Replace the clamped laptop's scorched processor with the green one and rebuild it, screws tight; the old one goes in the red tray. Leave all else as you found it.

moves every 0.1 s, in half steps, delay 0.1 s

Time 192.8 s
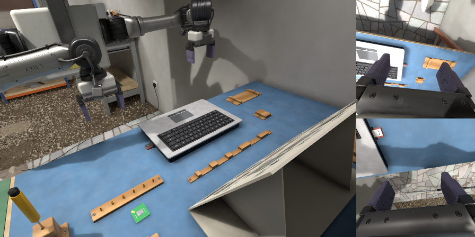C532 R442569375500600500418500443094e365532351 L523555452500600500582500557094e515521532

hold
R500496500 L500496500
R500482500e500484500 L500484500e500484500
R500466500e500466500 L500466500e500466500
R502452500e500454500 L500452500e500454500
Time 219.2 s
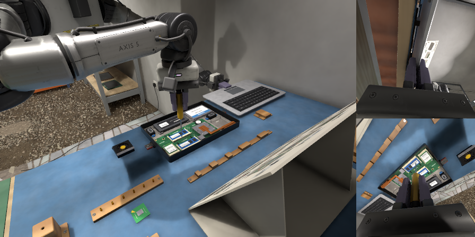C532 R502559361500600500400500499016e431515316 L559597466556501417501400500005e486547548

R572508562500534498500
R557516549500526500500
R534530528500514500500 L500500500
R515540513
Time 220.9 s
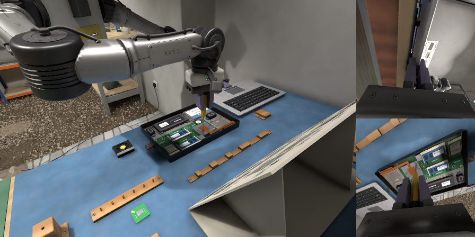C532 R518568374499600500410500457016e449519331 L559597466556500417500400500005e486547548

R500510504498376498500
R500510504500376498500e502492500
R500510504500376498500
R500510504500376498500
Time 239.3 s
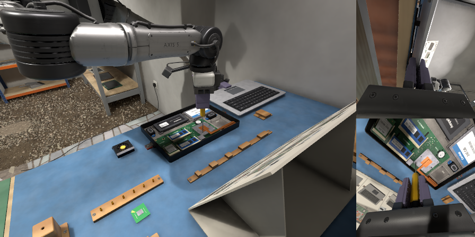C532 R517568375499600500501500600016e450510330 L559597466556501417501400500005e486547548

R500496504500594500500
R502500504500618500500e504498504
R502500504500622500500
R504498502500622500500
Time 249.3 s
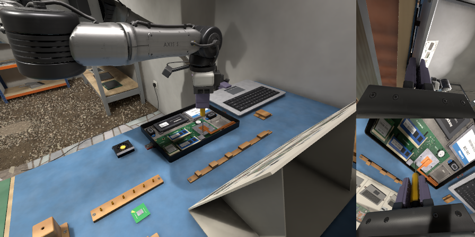C532 R517568375499600500502500600016e450510330 L559597466556501417501400500005e486547548

hold
hold
R500500500
R500494500500506498500
R500492500500548498500e500490498
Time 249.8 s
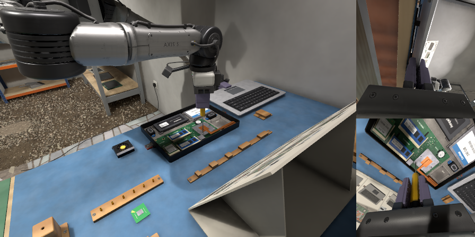C532 R517568375500600500502500600016e450510330 L559597466556501417501400500005e486547548

R500494502500594500500e500494500
R502498504500618500500
R502500504500622500500
R504502504500622500500e504502504
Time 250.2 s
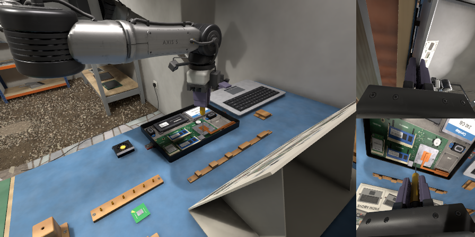C532 R517567375500600500555500584016e450509330 L559597466556501417501400499005e486546548

R504500502500622500500
R504500500500624500500
R504500500502624500500e502502502
R504500500502622500500
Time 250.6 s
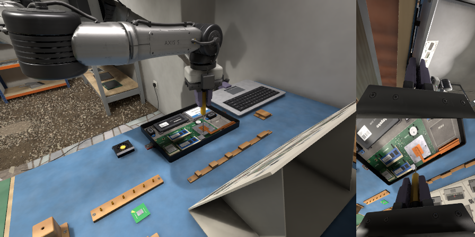C532 R518567376500600499600500510016e450510331 L559597466556501417501400500005e486547548

R504498498500622500500
R502500498500624500500
R502500498500624500500e502502502
R502500496500622500500
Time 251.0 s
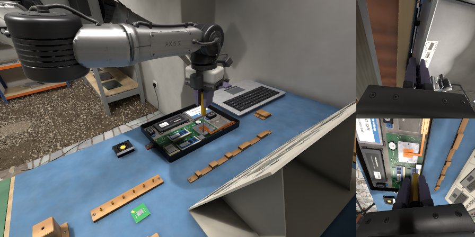C532 R518567376500600500561499421016e451511331 L559597466556501417501400500005e486547548

R502500496502622500500
R500500496502622500500e498504498
R500500496500624500500
R500500496500624500500
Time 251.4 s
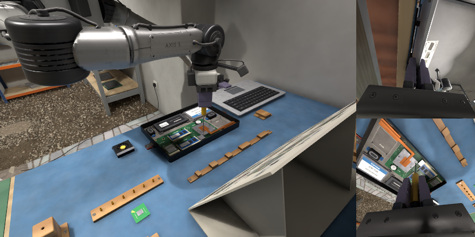C532 R518567375500600500488500401016e450512331 L559597466556501417501400500005e486547548

R498500498500622500500e498504498
R496500498500622500500
R498498498500624500500
R496500498502624500500e496504496
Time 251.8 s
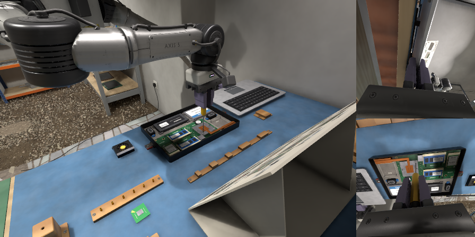C532 R518567374500600499415500447016e450513330 L559597466556501417501400500005e486547548

R496500500500614498500
R498508500500572500500
R500514500500520500500
R502510500500456500500
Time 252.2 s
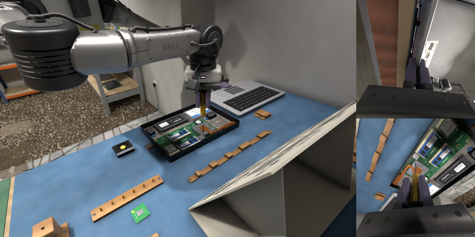C532 R517568374500600500402500519016e449514330 L559597466556501417501400500005e486547548

R502508500500406500500
R502508502500380500500e504492502
R502508502500374498500e504490502
R502508504500374498500e502496502
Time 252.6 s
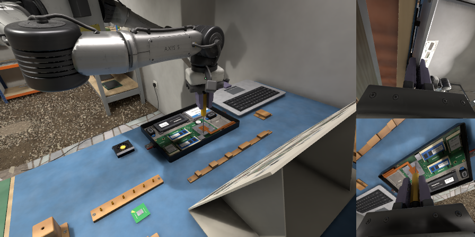C532 R518568374500600500406500467016e449514330 L559597466556501417501400500005e486547548

R500508504498376500500e504496504
R500508504498376500500e504498504
R500508502500374500500e502498502
R498508502500374498500e498498498
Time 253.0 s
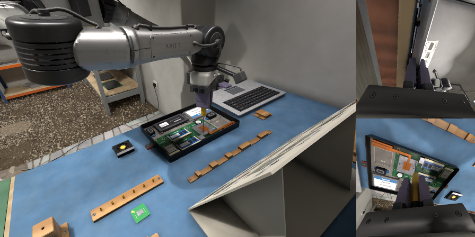C532 R518568375500600500467500406016e450512331 L560597466556501417501400500005e486547548

R498508502498374498500e498498498
R498508502498376498500e500498500
R498508500498374500500e500498500
R498508500498374498500e498498498
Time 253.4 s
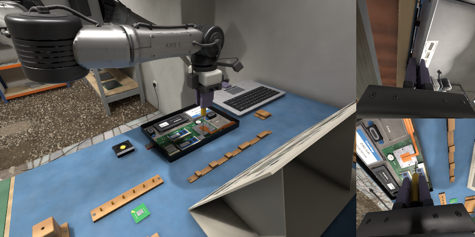C532 R518568376500600500553500415016e450511331 L559597466556501417501400500005e486547548

R498508500498374498500e498498498
R498508500498374498500e498496498
R498508498498374498500e498500498
R498508498498376498500e496498496
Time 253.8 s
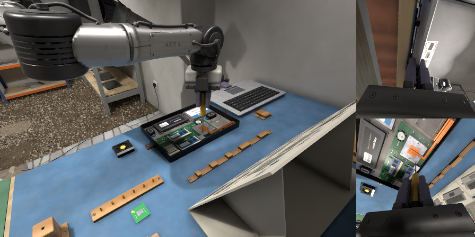C532 R518568376499600501599501489016e451510331 L559597466556501417501400500005e486547548

R498506498500376498500e500494498
R498506498500376498500
R498506498500376498500
R498506496498376498500
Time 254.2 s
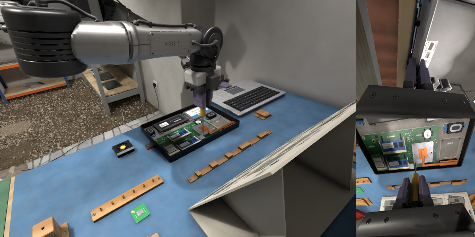C532 R517568376499600500563500578016e450510330 L559597466556501417500400500005e486547549

R500506496500384498500e498498498
R500506498500424498500
hold
hold
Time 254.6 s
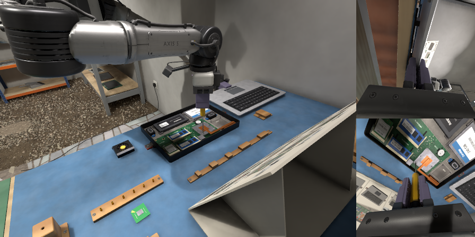C532 R517568375500600500504500600016e450509330 L559597466556501417501400499005e486547548

hold
R500500500
R500494500500506498500
R500492500500548500500
R502494502500594500500e502500502
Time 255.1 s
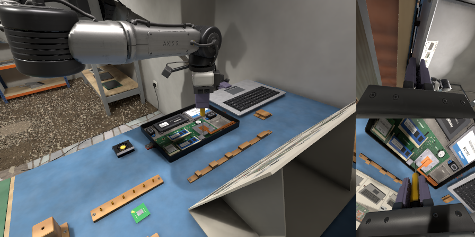C532 R517568375500600500503500600016e450509330 L559597466556501417501400500005e486547548

R502500504500618500500
R502500504500622500500e504498504
R502500504500622500500
R504498502500624500500
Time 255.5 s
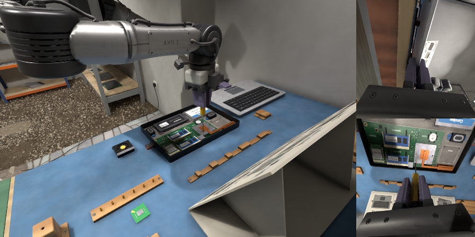C532 R517567376500600500572500570016e450509330 L559597466556501417501400500005e486547548

R504500500502624500500e502502502
R504500500502622500500
R504500500500622500500
R504500498500624500500
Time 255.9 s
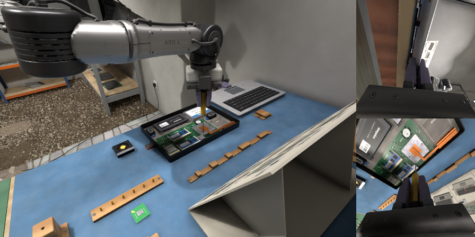C532 R518567376500600500599500488016e450509331 L559597466556501417501400500005e486547548

R504500498500624500500e502502502
R502500496500622500500
R502500498500622500500
R500502496502624500500e498502498
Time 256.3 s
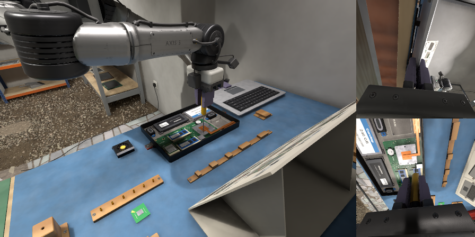C532 R518567375500600500553499415016e451510331 L559597466556501417501400500005e486547549

R500500496502624500500
R500498496500622500500
R500500496500622500500
R498500498500622500500e498502498
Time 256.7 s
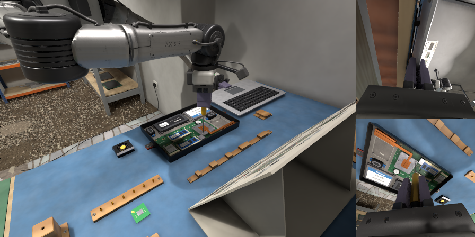C532 R518567375500600500466500406016e450512331 L559597466556501417501400500005e486547548

R496500498500624500500
R498500498500624500500
R496500498502624500500e496506496
R496500500500614500500
